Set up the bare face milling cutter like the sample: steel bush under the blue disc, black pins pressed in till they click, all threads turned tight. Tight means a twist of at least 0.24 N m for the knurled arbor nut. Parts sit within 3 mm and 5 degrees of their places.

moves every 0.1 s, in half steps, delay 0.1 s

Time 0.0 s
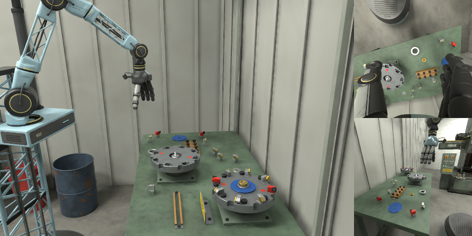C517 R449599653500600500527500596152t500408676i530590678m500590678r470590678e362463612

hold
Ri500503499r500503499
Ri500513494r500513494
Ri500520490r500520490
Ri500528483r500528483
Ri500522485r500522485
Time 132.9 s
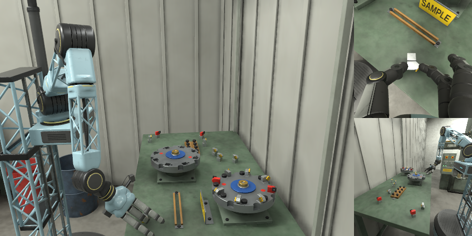C517 R462668492553577534561493421026t500475675i530595676m500525677r470595676e415507508

R502454502480500528500t500524490i500499500m500464483r500499501e517434581
R506464503476500531500t500526488m500460480e526442588
R504474499473500533500r500501500e527454584
R504486503473500535500t500526489i500501500e532466579
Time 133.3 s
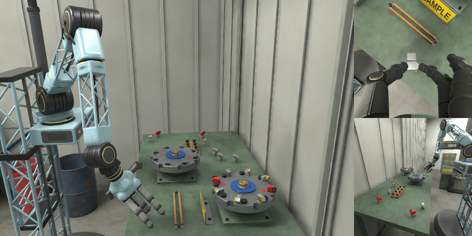C517 R462659491537590522562493422026t500475675i530593677m500525677r470594677e418494524

R504490503473500535500e540478578
R504492501476500531500e548490579
R504496501478500527500e554502578
R504500501478498525500
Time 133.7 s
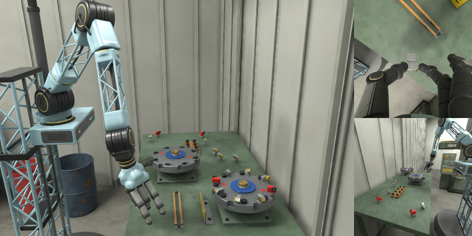C517 R463657491516599505564494423026t500475675i530594677m500525677r470594677e425488540

R504500501478498525500e563516583
R504502501478500525500e563522583
R504502501478500525500e567532588
R504504501478500527500e570540592
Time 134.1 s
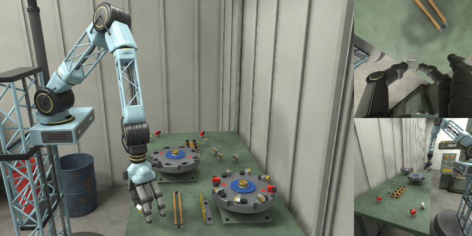C517 R463658491498599490565494424026t500475675i530594677m500525677r470594677e437491556

R504504501478500527500
R504506501476500527500e570558596
R506508501474500531500e569572600
R504512501471500534500e569586604
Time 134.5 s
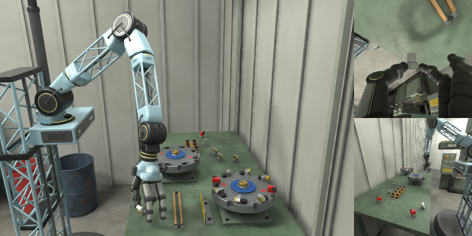C517 R463659491479595475566495425026t500475675i530594677m500525677r470594677e451500575

R506516501469498536500e567600602
R506520501464498540500e564612593
R506524501464500540500e558618581
R506528501472500530500
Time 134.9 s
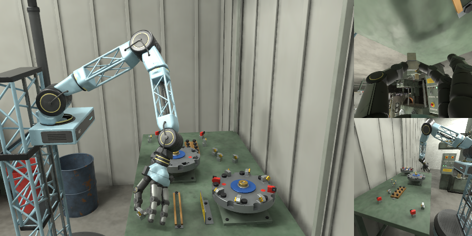C517 R464662490456578455568496427026t500476675i530594677m500525677r470594677e464519594

R504528499481498522500
R500524498
R500518500
R498508500
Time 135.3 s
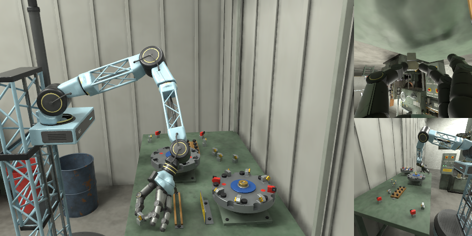C517 R464668490447566447569496427026t500476675i530594677m500525677r470594677e472538604

R498502502498500500500
hold
hold
hold
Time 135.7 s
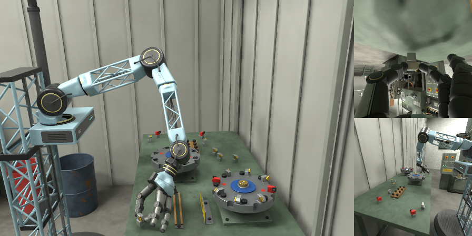C517 R464668490447566446569496427026t500476675i530594677m500525677r470594677e472539605

R500504500501500496500
R500508500501500494500
R498510500
R500510500
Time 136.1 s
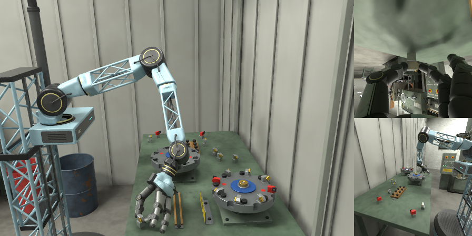C517 R464670490449567446568494427026t500476675i530594677m500525677r470594677e472539604

R500510500
R500510500
R500508500
R500504500
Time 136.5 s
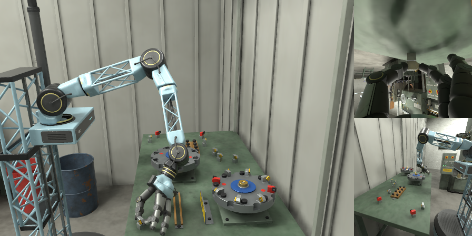C517 R464672490449567446568494427026t500475675i530594677m500525677r470594677e472541604

R500498500
hold
hold
hold
R500500500
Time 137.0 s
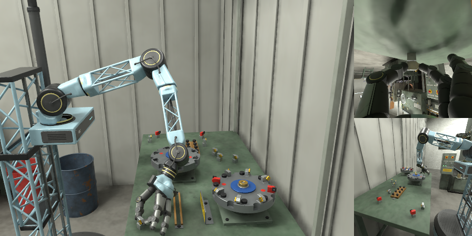C517 R464672490449567446568494427026t500475675i530594677m500525677r470594677e472541604

hold
Rt500516495m500474490
Rt500503499m500495499
Rt500499500m500501500
hold
Rt500500499
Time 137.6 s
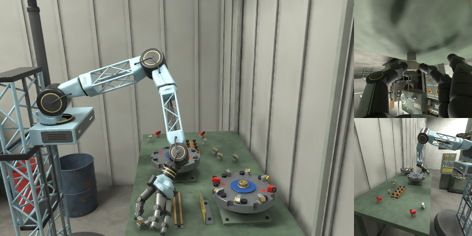C517 R464672490449567446568494427030t500474675i530594677m500527678r470594677e472541604

Rt500499500m500500499
Rt500496500m500503500
Rt500492500i500514493m500507500r500514493
Rt500491500i500519489r500517491
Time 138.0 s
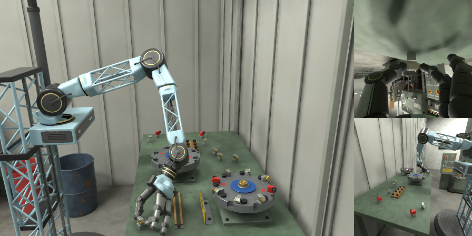C517 R464672490449567446568494427034t500471675i530595676m500528677r470595677e472541604

Rt500495501i500522486m500503501r500517490
Ri500515489r500514490
Ri500512491r500512491
Ri500508494r500511491
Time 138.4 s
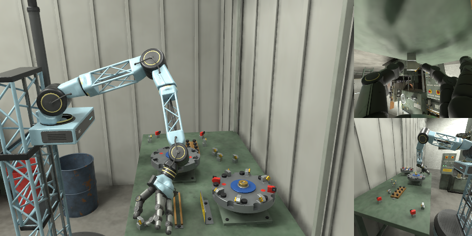C517 R464672490449567446568494427045t500465676i530618662m500533678r470615665e473541604

hold
hold
R500488500
R498474500500500498500t500502500m500498500r500501499
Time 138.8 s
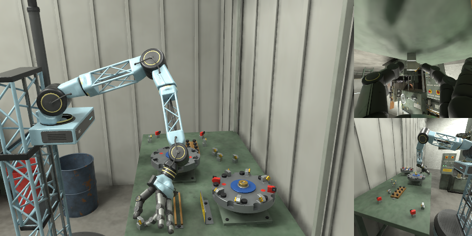C517 R464672490449567446568494427045t500465676i530624657m500533678r470624658e473541604

R496460497507500493500t500504499m500495499r500499501
R496454497516500486500t500502500i500500499m500499500r500501500
R493456493525502477500e456390438
R493460493532502470500i500501499e446386422
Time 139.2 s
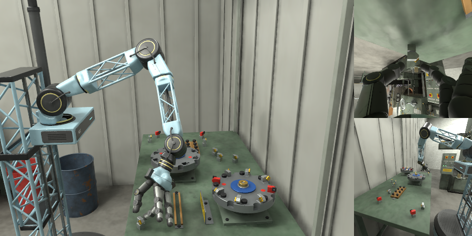C517 R463663490454575452568495427040t500467676i530623658m500530678r470625657e469529600

R493466493535502466500e437390411
R493474493533500468500e435402402
R493482491533500468500e431416396
R495488493532502470500e430430394
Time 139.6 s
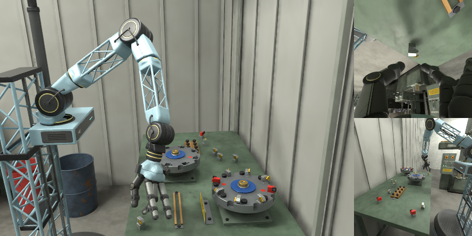C517 R463657489476594475567497426041t500467676i530625657m500531678r470624658e453502577

R493494493530502472500e432446394
R495498493528502474500e435458398
R497508494526500475500e444474406
R499520496521500481500e457490413
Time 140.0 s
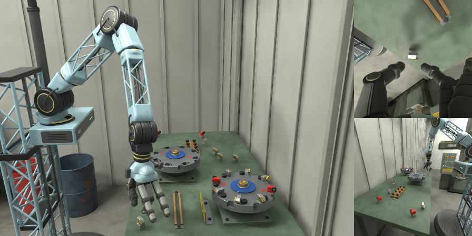C517 R462656488492599492566499425041t500467676i530625657m500531678r470624658e443495562

R498526498514500488500e473502434
R500522500
R500516502
hold
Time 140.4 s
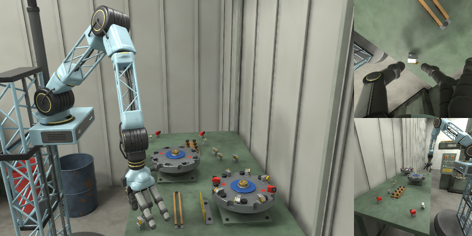C517 R462660488499600500566500425041t500467676i530625657m500531678r470624658e437494549

hold
hold
hold
R500512500500504498500
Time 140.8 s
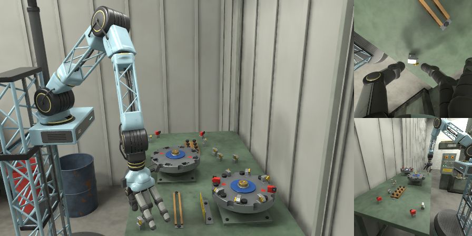C517 R462661488500600500566500425041t500467676i530625657m500531678r470624658e437495548

R500524500500506498500
R500532500
R502534500500502500500t500502500m500498500
R500530500t500506500m500495500
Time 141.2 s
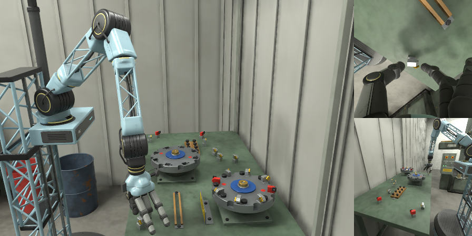C517 R462667488500600500564500423040t500467676i530625657m500531678r470624658e439499545

R500522500
R500512500t500506500m500495500
R500508502t500501500m500495500
Rt500502499m500499499
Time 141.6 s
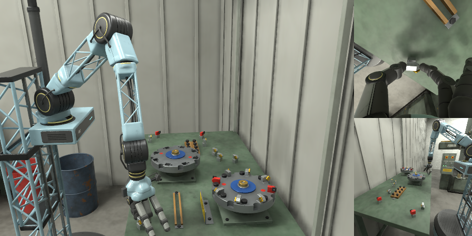C517 R462670488500600500563500423031t500472676i530625657m500526678r470624658e440501543

Rt500510497i500496503m500486495r500499501
Rt500519493i500493506m500474489r500495504
Rt500524490i500493506m500465484r500492507
R498496498i500492506r500492507
